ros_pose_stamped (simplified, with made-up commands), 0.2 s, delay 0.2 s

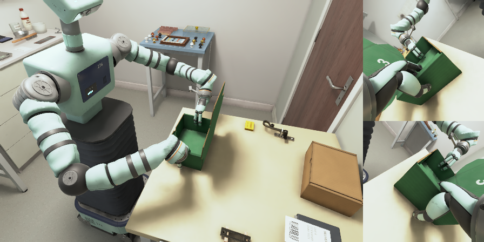R 522 -99 16, 7 1 -100, 4 100 1, 34, tips 13 18 104, 18 69 106, 4 60 105. L 521 123 49, 7 -16 -98, -10 98 -17, 8, tips 14 -32 102, 25 -51 104, 4 -54 104. Base. Camera 700 -616 677, -26 73 -63, 94 35 1
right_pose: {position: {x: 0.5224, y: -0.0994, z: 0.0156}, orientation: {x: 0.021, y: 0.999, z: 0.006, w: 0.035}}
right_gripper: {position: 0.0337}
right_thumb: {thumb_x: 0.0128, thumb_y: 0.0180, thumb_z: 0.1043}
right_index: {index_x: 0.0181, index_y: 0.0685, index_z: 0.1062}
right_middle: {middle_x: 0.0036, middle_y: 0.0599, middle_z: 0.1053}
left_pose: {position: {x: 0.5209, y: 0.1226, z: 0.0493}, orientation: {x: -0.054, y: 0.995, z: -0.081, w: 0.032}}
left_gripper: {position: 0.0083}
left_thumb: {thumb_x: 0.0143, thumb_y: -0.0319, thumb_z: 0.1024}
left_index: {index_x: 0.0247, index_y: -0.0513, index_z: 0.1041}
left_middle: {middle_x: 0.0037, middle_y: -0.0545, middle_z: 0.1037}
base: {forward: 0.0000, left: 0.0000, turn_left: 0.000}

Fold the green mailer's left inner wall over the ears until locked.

right_pose: {position: {x: 0.5227, y: -0.1017, z: 0.0047}, orientation: {x: 0.021, y: 0.999, z: -0.004, w: 0.034}}
right_gripper: {position: 0.0295}
right_thumb: {thumb_x: 0.0130, thumb_y: 0.0181, thumb_z: 0.1043}
right_index: {index_x: 0.0179, index_y: 0.0587, index_z: 0.1061}
right_middle: {middle_x: 0.0036, middle_y: 0.0611, middle_z: 0.1054}
left_pose: {position: {x: 0.5208, y: 0.1225, z: 0.0480}, orientation: {x: -0.054, y: 0.994, z: -0.094, w: 0.030}}
left_gripper: {position: 0.0006}
left_thumb: {thumb_x: 0.0163, thumb_y: -0.0609, thumb_z: 0.0874}
left_index: {index_x: 0.0163, index_y: -0.0296, index_z: 0.0945}
left_middle: {middle_x: 0.0037, middle_y: -0.0435, middle_z: 0.0997}
base: {forward: 0.0000, left: -0.0001, turn_left: 0.000}
